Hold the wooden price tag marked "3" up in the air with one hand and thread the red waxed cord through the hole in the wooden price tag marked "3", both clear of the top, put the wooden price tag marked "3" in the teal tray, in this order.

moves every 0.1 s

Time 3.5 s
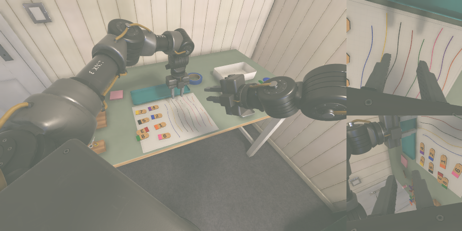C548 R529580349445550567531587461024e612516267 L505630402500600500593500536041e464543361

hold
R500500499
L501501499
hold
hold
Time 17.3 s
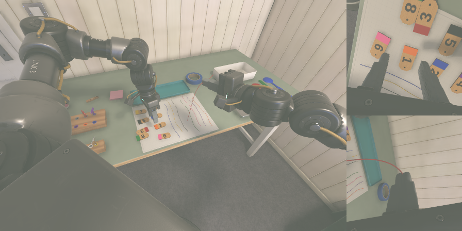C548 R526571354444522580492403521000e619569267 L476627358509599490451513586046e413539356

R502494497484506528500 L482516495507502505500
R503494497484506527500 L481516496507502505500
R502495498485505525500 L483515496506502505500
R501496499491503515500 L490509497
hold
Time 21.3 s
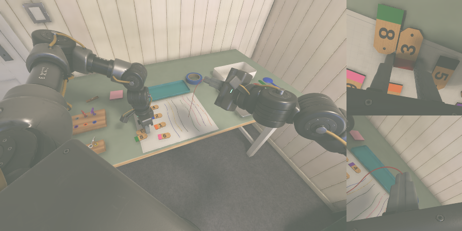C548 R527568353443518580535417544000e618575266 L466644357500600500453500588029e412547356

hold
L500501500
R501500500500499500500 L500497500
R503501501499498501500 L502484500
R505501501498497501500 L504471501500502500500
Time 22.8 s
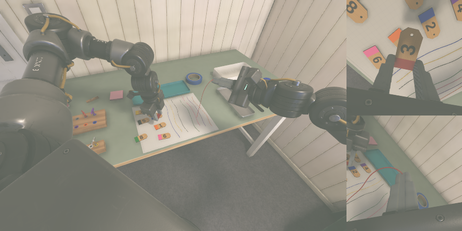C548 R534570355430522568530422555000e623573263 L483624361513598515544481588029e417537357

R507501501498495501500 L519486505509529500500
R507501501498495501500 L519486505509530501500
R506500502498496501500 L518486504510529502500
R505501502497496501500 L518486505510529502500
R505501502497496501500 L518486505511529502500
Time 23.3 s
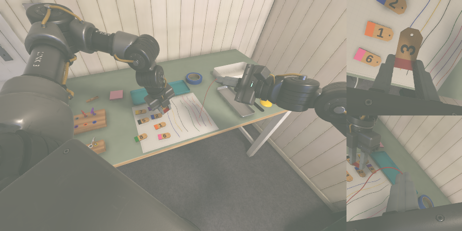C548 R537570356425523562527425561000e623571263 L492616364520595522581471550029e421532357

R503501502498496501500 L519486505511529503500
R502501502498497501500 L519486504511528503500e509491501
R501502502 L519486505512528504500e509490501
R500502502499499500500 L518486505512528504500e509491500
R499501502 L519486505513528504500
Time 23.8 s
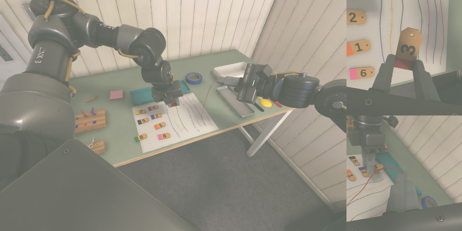C548 R538571357422524558526427564000e623570264 L501610366526592529596471504029e426529358

R499500502 L519485505513528505500
R499501502 L518486504514528506500
R499501502 L518486504514527506500
R498501502 L518486504514526506500
R497501502 L518486505515526507500
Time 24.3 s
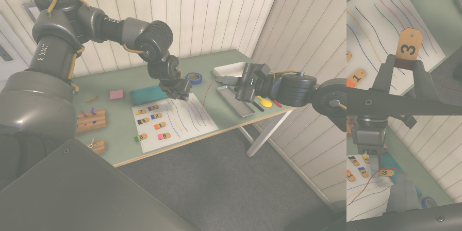C548 R537572358422524558525427564000e622569265 L511602369533587537586489450029e431525358

R497501503 L518486505515526507500e511490499
R497501503 L519485505516526507500
R497501502 L518485505516525508500
R497501502 L518486504516525509500
R496501502 L518485504516524509500
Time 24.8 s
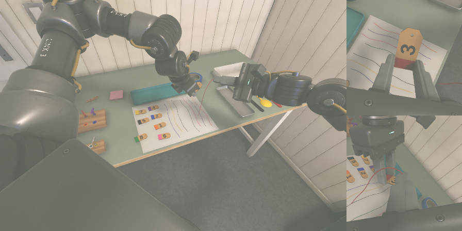C548 R536572360422524558525427564000e620570266 L520595371540581544554518418029e437522358

R496501503 L518485504517524509500
R496501502 L518485504517524509500
R497500502 L518485505518523510500
R497501502 L518486505518523510500e512491497
R497501503 L519486504518522511500
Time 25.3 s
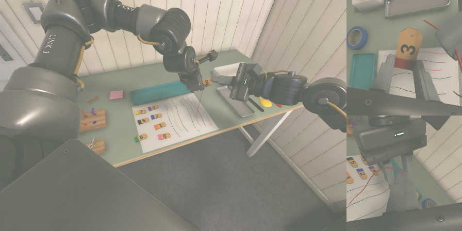C548 R534573361422524558525427564000e619570267 L530588374545574550513550415029e442518357

R497501502 L517487504517520510500
R497500501 L511491502511513506500
L503496501
hold
R500500500
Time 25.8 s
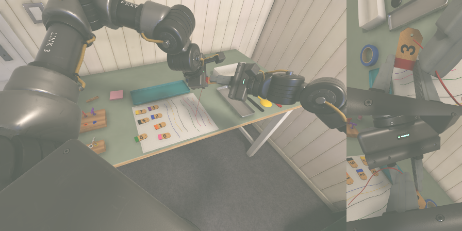C548 R533573361422524558525427564000e618570268 L533585375548570552496561421029e445516356

hold
hold
R503500502
R505501504
hold
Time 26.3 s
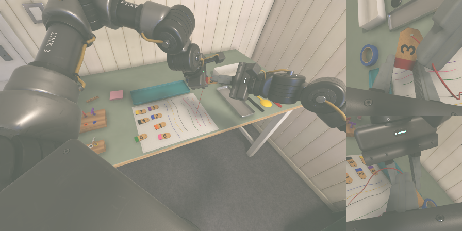C548 R534573362422524558525427564000e618570268 L533585375548570552496561421029e445516357

R502500501
hold
hold
hold
hold
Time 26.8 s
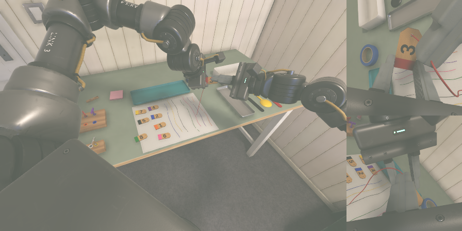C548 R535573363422524558525427564000e618570268 L533585375548571552496561421029e445516357

hold
hold
R500501500
R500502501
R500503501
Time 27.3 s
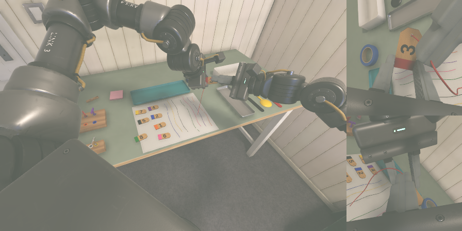C548 R535574363422524558525427564000e618570268 L533585375548571552496561421029e445516357

R501503501
R501503502
R502503503
R503504504
R505505506
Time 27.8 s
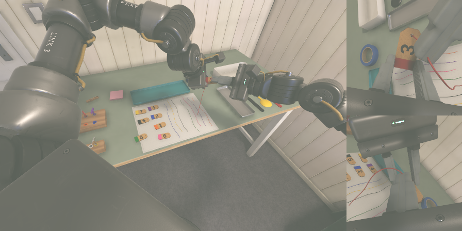C548 R536576364422524558525427564000e617570268 L533585375548571552496561421029e445516357

R507507508
R507507509
R508507510
R507506509
R504504506
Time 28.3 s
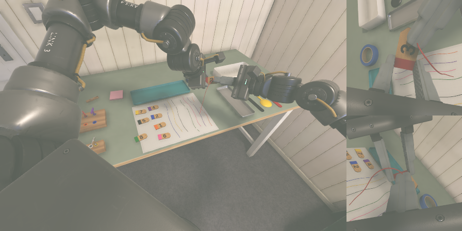C548 R539579369422524558525427564000e616571270 L533585375548571552496561421029e445516356

hold
hold
hold
hold
hold
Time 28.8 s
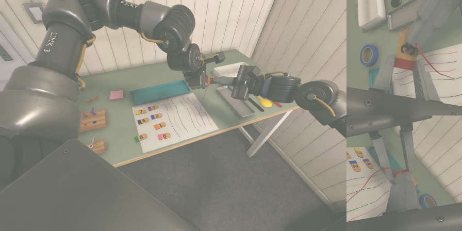C548 R539579369422524558525427564000e615571270 L533585375548571552496561421029e445516357

hold
hold
hold
hold
hold
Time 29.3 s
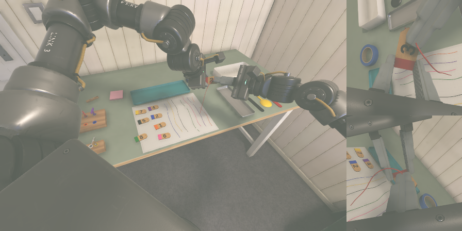C548 R539579369422524558525427564000e615571270 L533585375548571552496561421029e445516357

hold
hold
hold
hold
hold
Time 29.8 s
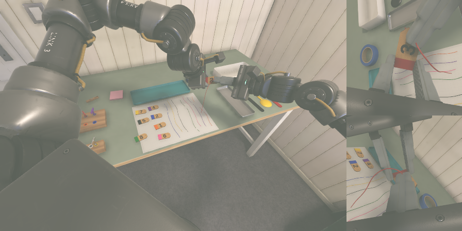C548 R539579369422524558525427564000e615571270 L533585375548571552496561421029e445516357

hold
hold
hold
hold
hold
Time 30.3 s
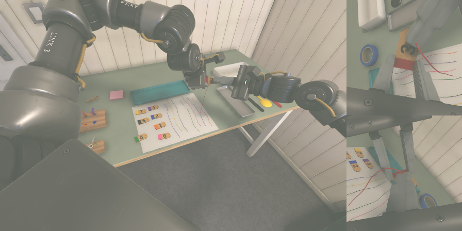C548 R539579369422524558525427564000e615571270 L533585375548571552496561421029e445516357

hold
hold
hold
hold
hold
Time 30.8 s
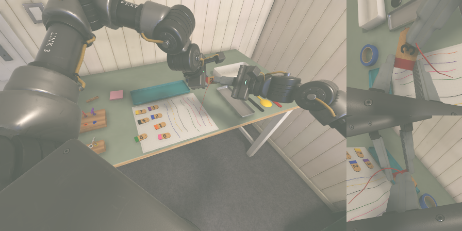C548 R539579369422524558525427564000e615571270 L533585375548571552496561421029e445516357

hold
R500500499500500500513
hold
hold
hold
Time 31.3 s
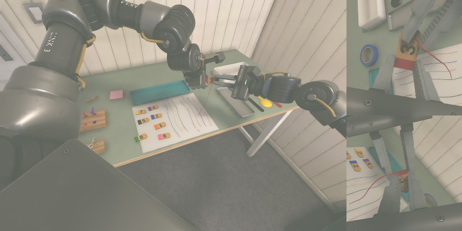C548 R539579369422524558525427564013e616571270 L533585375548571552496561421029e445516357

R502499499
R509497494
R516497491
R518501495500498503500
R517507502499497506500
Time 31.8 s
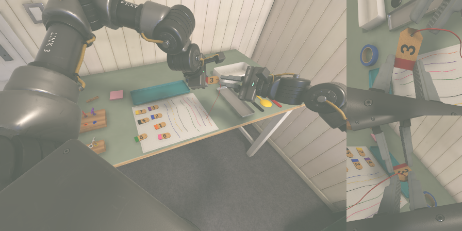C548 R545579367421522557526428564013e619571267 L533585375548570552496561421029e445516357

R515512509498496507500
R513512511499496507500
R507508507 L500500500
R503503502500499502500
hold
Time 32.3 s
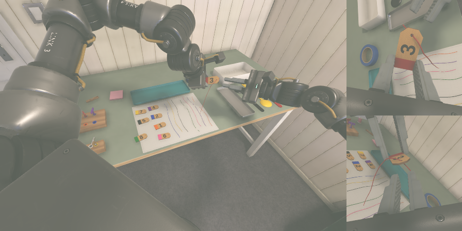C548 R549583370417516553529431567013e616573269 L533585375548571552496561421029e445516357

hold
hold
hold
hold
R500500499
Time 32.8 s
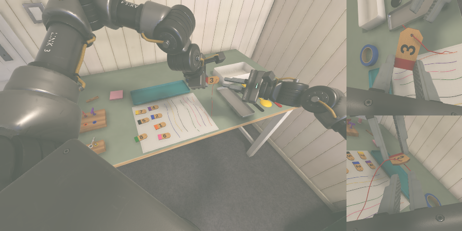C548 R549583370417516553529431567013e616573269 L533585375548571552496561421029e445516357

hold
hold
hold
hold
hold
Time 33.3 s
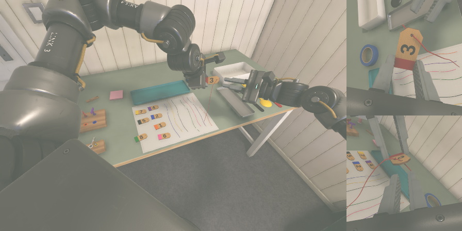C548 R549583370417516553529431567013e616573269 L533585375548571552496561421029e445516357

hold
hold
hold
hold
hold
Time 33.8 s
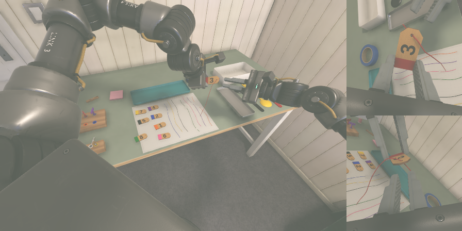C548 R549583370417516553529431567013e616573269 L533585375548571552496561421029e445516357

hold
hold
hold
hold
R496497504500500500511
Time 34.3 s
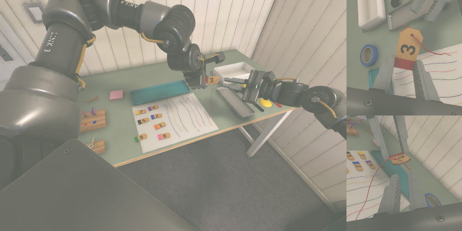C548 R549583370417516553529431567013e616573269 L533585375548571552496561421029e445516357

R493495509
R489496510
R488500510
R487502509
R488502507
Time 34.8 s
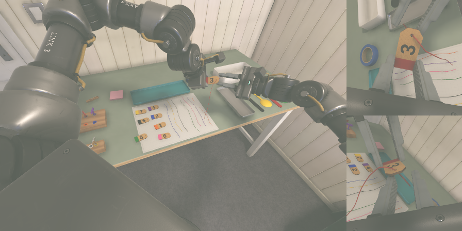C548 R544582375417516553529431567024e611571273 L533585375548571552496561421029e445516357

R492501504
hold
hold
R501500500
hold
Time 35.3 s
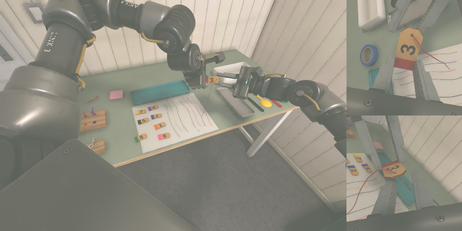C548 R542583376417516553529431567024e609571274 L533585375548571552496561421029e445516357

hold
hold
hold
hold
hold
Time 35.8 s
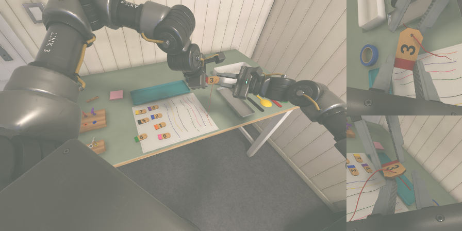C548 R542583376417516553529431567024e609571274 L533585375548571552496561421029e445516357

hold
hold
hold
hold
hold
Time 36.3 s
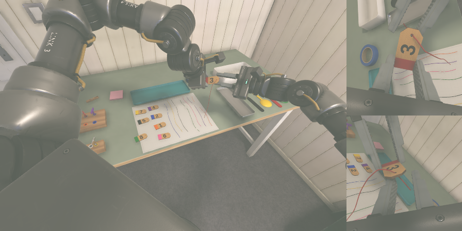C548 R542583376417516553529431567024e609571274 L533585375548571552496561421029e445516357

R500500500500500500476
hold
hold
hold
hold
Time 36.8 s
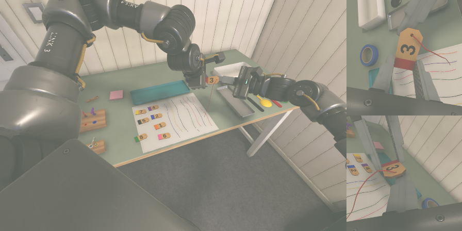C548 R542583376417516553529431567000e609571274 L533585375548571552496561421029e445516357

hold
R500500500 L499499499
R503504503 L497495496
R506509506 L494491493
R508512508 L492488491
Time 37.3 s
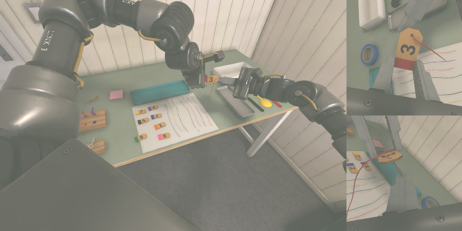C548 R544585378417516553529431567000e608571275 L532583373548570552496561421029e444515356

R508512509 L491488491
R508512509 L491487491500500501500
R508511508 L492489492
R505507505 L496492495
hold
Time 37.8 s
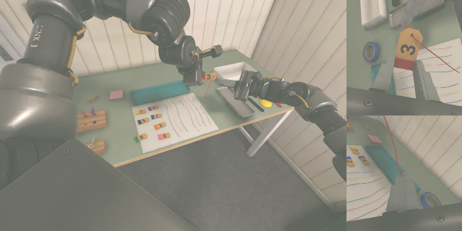C548 R547590381417516553529431567000e604571278 L528578369547571552496561421029e441510354

hold
L500500500
hold
hold
hold
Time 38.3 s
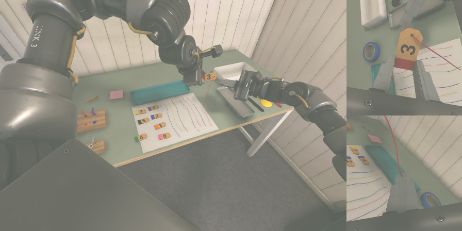C548 R547590381417516553529431567000e604571278 L528578369547571552496561421029e441510354

L499500500
hold
hold
L500499499
hold
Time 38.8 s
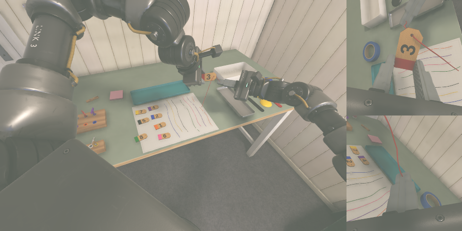C548 R547590381417516553529431567000e604571278 L528578369547571552496561421029e441510354

hold
hold
hold
hold
L500500500
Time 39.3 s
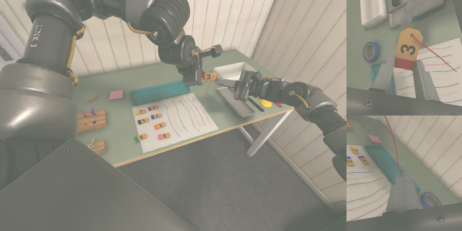C548 R547590381417516553529431567000e604571278 L528578369547571552496561421029e441510354

hold
hold
hold
hold
hold
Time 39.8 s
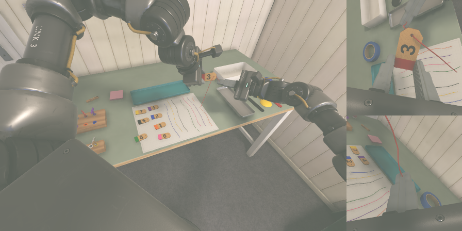C548 R547590381417516553529431567000e604571278 L528578369547571552496561421029e441510354

R500500500500500500530
hold
hold
hold
hold
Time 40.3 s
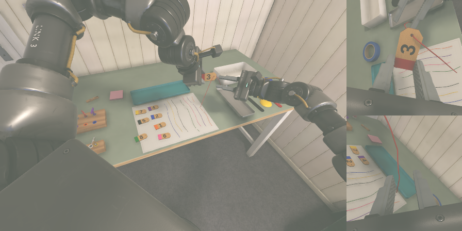C548 R547590381417516553529431567028e604571278 L528578369547571552496561421029e441510354

hold
R502500500
R510502498
R518504495 L496501502499499500500
R523503488 L479508510494497501500
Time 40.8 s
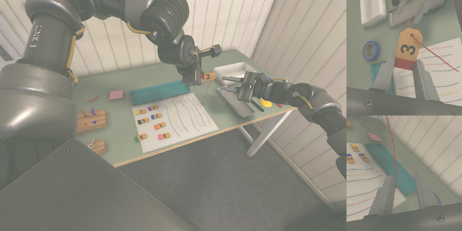C548 R552591380417516553529431567030e605570277 L527578370547572552496560420029e441510354

R524499481 L460514519490495503500
R523495476 L449518525487493504500e450517498
R519494475 L447518525486493504500
R513496483 L449517524487492505500
L449517524487492505500
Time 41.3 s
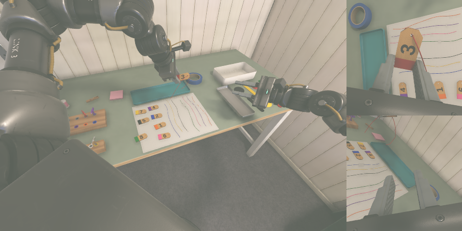C548 R562589370417516553529431567030e618573267 L502587382536585539503541409029e418519353

R500500499 L449518525488492506500
L448519525488492506500
L448518525488491506500e483508495
L450516523488491506500
L449516524489491506500
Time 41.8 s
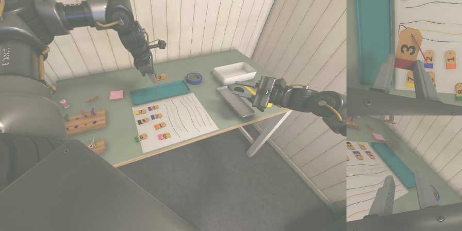C548 R561589370417516553529431567030e618573267 L476596394523594524514521403029e407525350

L449517524489491507500
L449517525490491507500
L449516524490491508500
L450516524490490508500
L452517523490490509500e523499510
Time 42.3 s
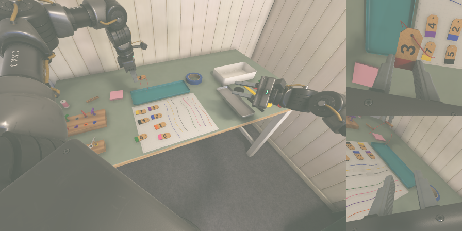C548 R561589370417516553529431567030e618573267 L452604405510599510527507404029e408529351

L461519522492491508500
L474522521494493507500
L493527518496496505500
L510532515
L523535512
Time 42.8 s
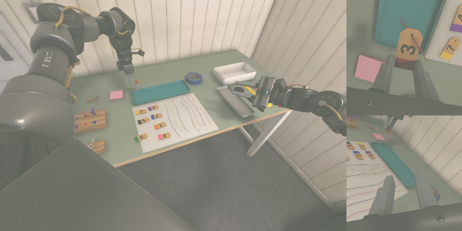C548 R561589370417516553529431567030e618573267 L444618415500600499536499407029e424533358

L528536511
L530535512
L530534512
L529529511
L526525509
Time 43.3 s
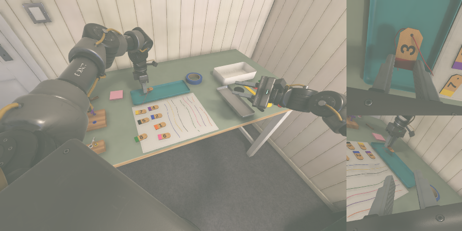C548 R561590370417516553529431567030e618573267 L458635421500600499536500407029e443546362

L524521509
L522521509
L518517507
L511513504
L504506502
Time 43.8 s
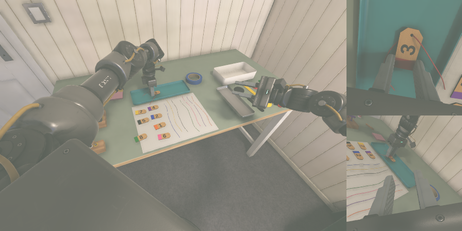C548 R561590370417516553529431567030e618573267 L467643424500600500536500407029e459558362

hold
L500500500
hold
hold
hold
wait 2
